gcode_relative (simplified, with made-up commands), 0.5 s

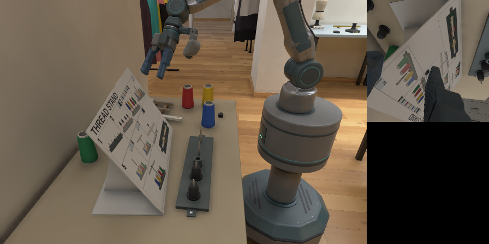R 606 278 235, 20 59 -78, -93 35 2, 55. Base. Camera 392 1134 558, 13 -85 -51, -99 -14 -2

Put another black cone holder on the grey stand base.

G91 G1 X94.5 Y-39.7 Z-57.7 A1.4 B-1.1 C3.5 S55.3
